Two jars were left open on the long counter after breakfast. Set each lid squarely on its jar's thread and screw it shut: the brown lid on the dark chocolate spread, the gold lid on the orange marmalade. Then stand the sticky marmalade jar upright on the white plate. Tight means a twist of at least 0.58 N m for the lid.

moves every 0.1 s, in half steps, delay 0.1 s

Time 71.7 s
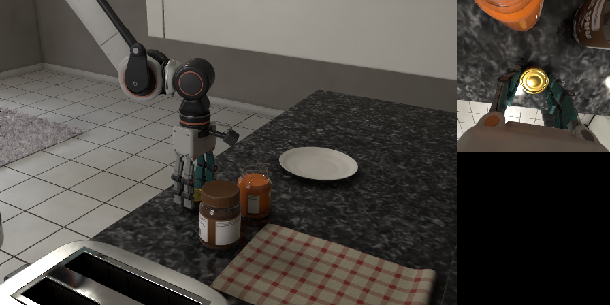C524 R484626479500600500442500418059e401486492

R527418500493500490500
R535412500492500488500
R544418501492500488500
R554430500492500488500
R559460500492500488500
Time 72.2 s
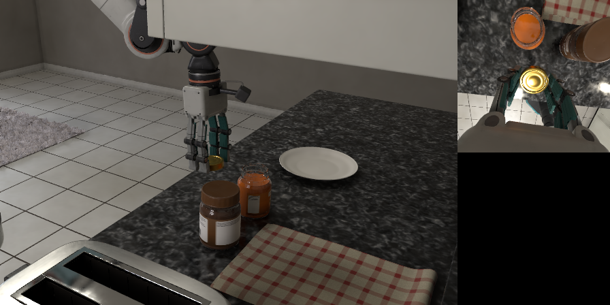C524 R493605480508600494442500418059e392477496

R555490501495500491500
R540504502497500494500
R521504500
R507498499
R500496500
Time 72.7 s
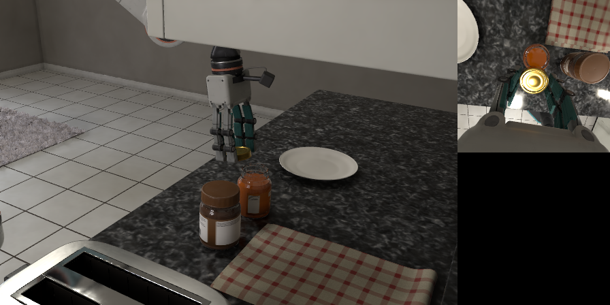C524 R506601480513599490442500418059e395479497

hold
hold
hold
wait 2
R512504492
R525512483
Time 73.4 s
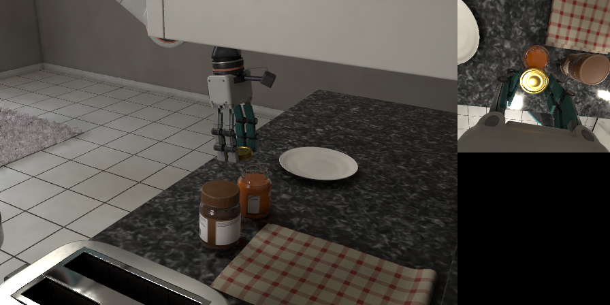C524 R506601479514599490442500418059e395480497

R529514479
R528510480
R522506485500500500500
R513502491503500503500
R506502495507500507500
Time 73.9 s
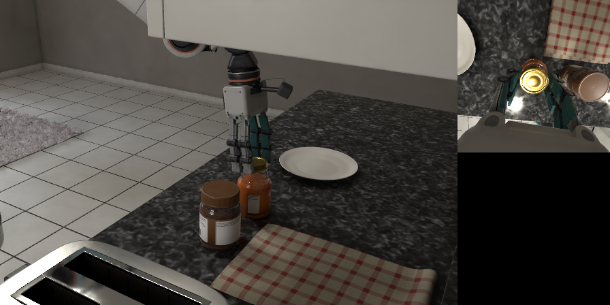C524 R514605474513599491442500418059e402486494

R502502496511500515500
R501504499512500516500
R500506500511500515500
R497504503
R496502501
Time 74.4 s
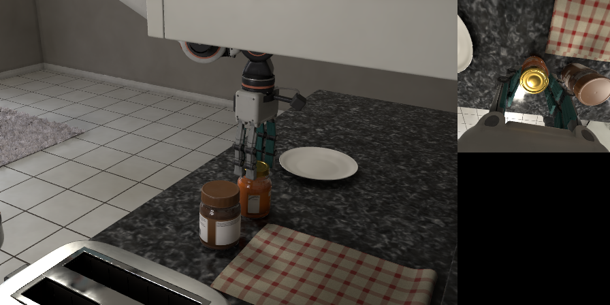C524 R515606473501600500442500418059e407493491

hold
R497502503500500503500
hold
hold
R497506503499512501500
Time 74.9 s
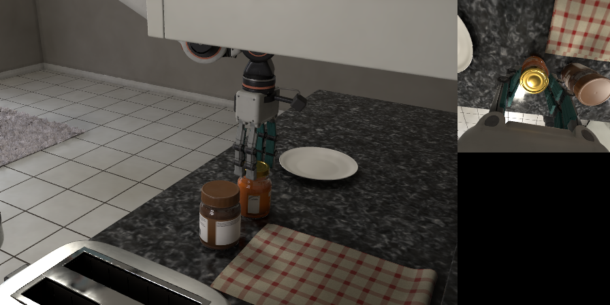C524 R515606473501600500442501418059e408493491

R497510503499532501500
R497510503499564501500
R497510503500594503500
R497510503501606501500
R497512503500608500500
